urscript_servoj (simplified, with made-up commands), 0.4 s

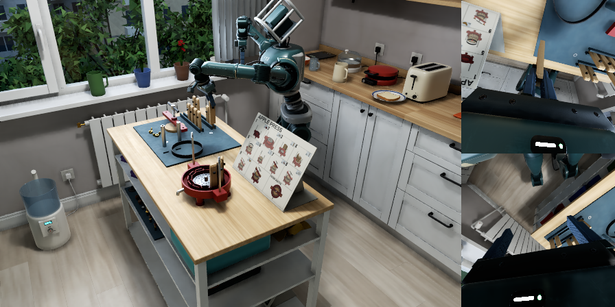R joints 127 48 -82 131 -47 99 -92, 249 -151 360, -1 0 -100, -1 100 0, 110. L joints 131 61 -128 87 -56 103 53, 412 371 285, -29 -17 -94, 52 -85 -1, 11. Torso joints 377. Base. Camera 315 2151 1000, 0 -87 -49, -100 0 -1
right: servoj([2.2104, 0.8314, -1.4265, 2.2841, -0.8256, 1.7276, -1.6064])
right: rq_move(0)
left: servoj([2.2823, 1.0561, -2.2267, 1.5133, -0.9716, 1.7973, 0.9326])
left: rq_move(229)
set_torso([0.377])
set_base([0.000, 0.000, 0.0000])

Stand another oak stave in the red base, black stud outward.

left: servoj([2.3381, 1.2778, -2.2593, 1.3859, -1.0749, 1.8193, 1.1410])
left: rq_move(255)
